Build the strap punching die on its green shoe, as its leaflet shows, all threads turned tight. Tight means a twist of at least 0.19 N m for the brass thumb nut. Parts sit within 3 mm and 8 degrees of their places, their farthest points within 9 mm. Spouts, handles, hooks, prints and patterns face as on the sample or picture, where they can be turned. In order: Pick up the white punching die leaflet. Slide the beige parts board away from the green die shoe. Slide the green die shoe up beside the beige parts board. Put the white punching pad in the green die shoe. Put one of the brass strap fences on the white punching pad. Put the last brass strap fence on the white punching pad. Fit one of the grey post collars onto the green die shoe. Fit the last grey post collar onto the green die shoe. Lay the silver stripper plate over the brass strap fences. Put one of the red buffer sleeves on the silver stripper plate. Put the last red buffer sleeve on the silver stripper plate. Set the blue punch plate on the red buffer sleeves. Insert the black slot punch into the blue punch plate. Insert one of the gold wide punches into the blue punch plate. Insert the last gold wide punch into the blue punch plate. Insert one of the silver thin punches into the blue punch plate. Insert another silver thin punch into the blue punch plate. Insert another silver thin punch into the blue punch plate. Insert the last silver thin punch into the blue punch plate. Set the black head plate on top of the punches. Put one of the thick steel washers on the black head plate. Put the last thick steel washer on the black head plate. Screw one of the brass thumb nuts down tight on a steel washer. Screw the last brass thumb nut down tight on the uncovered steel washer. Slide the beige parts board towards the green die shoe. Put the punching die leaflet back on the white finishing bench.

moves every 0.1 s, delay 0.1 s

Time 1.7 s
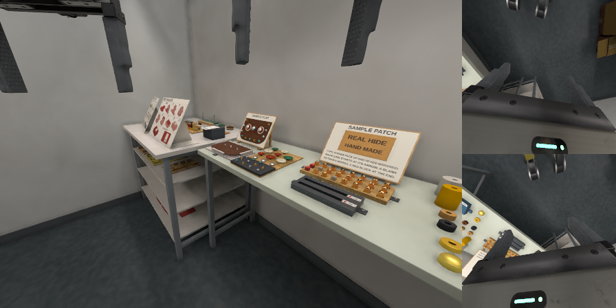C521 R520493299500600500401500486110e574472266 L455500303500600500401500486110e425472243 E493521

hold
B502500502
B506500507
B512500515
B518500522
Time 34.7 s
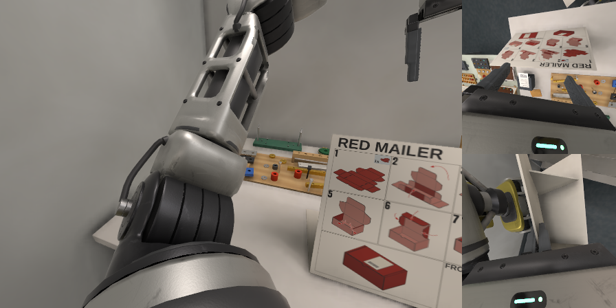C529 R558559215445582519583550526002e577504134 L590503323525594477417533546110e513487331 E574529

L495551606479445502500e485549535
L479560610480443504500e479548531
L462567609481441506500e473546527
L444571604482442508500e469544521
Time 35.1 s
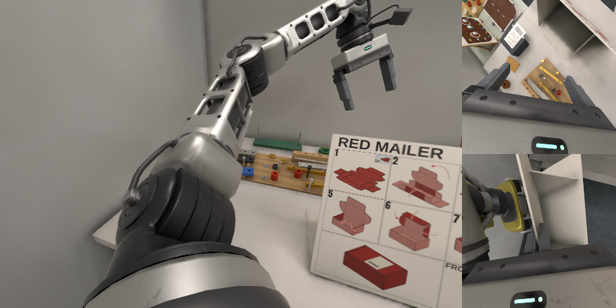C529 R558558215445582519583550526002e577504134 L587524367543587476413533462110e507507346 E574529

L429571595484443509500e466539516
L418568583487446509500e464534512
L412560570490450509500e463528506
L411551556492455509500e467521503
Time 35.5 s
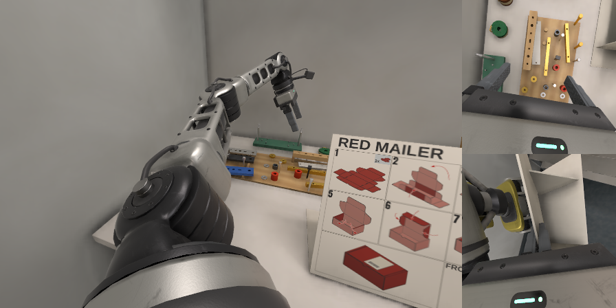C529 R558558215445582519583550526002e577504134 L558555407546589493471508405110e493524353 E574529

L417541542494462508500e471516500
L428531530496469507500
L442521520497476505500
L460513512498484504500
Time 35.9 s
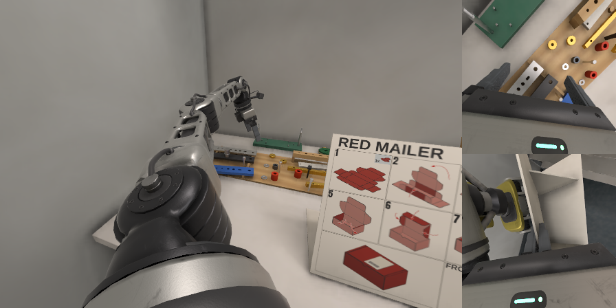C529 R558558215445582519583550526002e577504134 L522573426535593508528497404110e481531354 E574529

L480507506500492502500
L494502502
L499500500500500501500
hold
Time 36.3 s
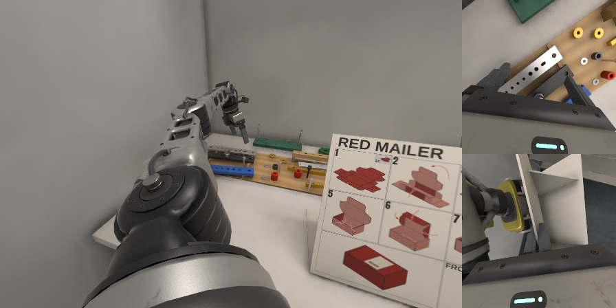C529 R558558215445582519583550526002e577504134 L511577429530595511543497410110e477533353 E574529

L501500500500500500500
L497501498499498501500
L488502494496492504500
L480503490494487507500
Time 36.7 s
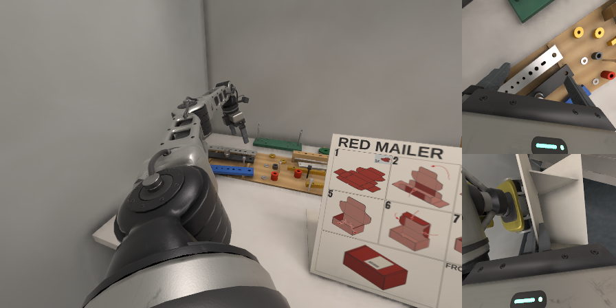C529 R558558215445582519583550526002e577504134 L510577429529595511544497410110e477533353 E574529

L476503488492485508500
L475503488492485508460
L476503488492485508460
L476503488492484508460
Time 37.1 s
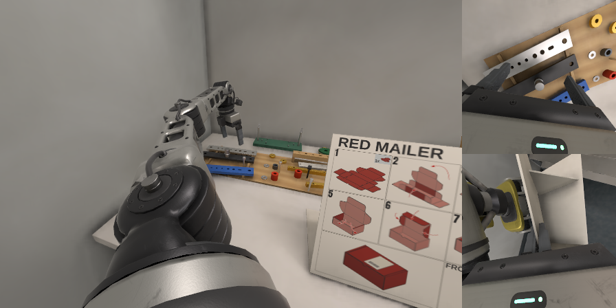C529 R558558215445582519583550526002e577504134 L501578424517598505562494422110e472534352 E574529

L476503487492484508500
L476503487492485508500
L476503487492485508460
L477503488492485508460
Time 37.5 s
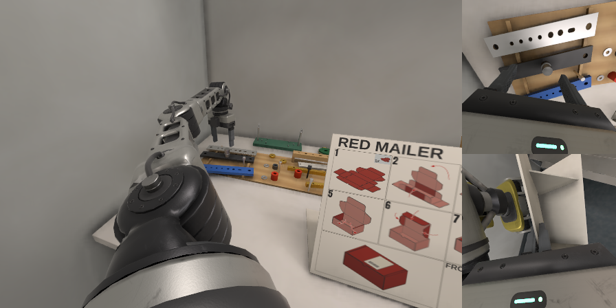C529 R558558215445582519583550526002e577504134 L491579419505600496579494439071e469535352 E574529

L477503487492485508466
L477503488492485508500
L479502489493487507500
L485502491494490505500
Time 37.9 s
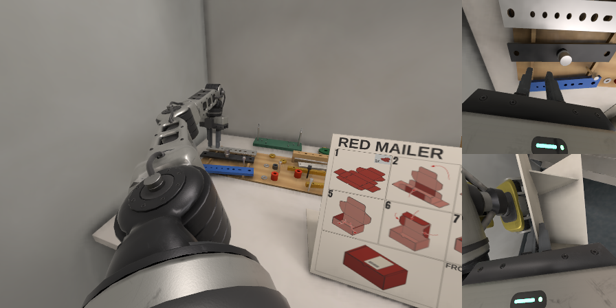C529 R558558215445582519583550526002e577504134 L481581413496599484591497460027e469535352 E574529

L492501495497495503500
hold
L500500500500500500500
hold
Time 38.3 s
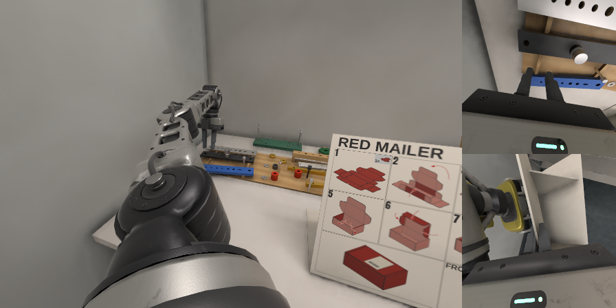C529 R558558215445582519583550526002e577504134 L477581411493597479595500468027e469535352 E574529

L500504499
L499514497
L498522495
L498523495
